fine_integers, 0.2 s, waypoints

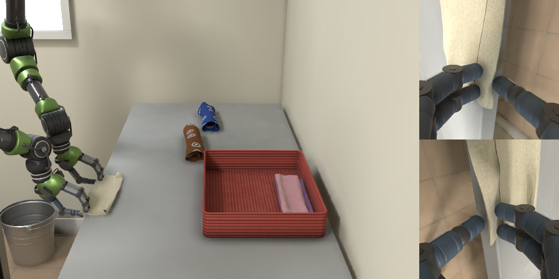R 294 -112 805, 74 -1 -67, 67 -1 74, 10, tips 0 -13 145, 12 14 147, -12 14 147. L 294 101 805, 74 -1 -67, -67 1 -74, 10, tips 0 12 146, 12 -15 147, -12 -15 147. Base. Camera 687 -1497 1587, -1 93 -37, 100 1 0
29435,-11234,80549,17344,17093,7612,994,0,-1296,14510,1151,1392,14670,-1151,1424,14660,29369,10111,80516,-17194,17389,-7771,994,0,1218,14551,1151,-1458,14671,-1151,-1514,14657,0,0,0

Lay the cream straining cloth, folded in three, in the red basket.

29760,-11233,81027,17342,17089,7613,196,0,-896,14510,1151,892,14670,-1152,924,14660,29693,10113,80994,-17197,17379,-7766,99,0,718,14551,1151,-958,14671,-1152,-1014,14657,-5,0,0
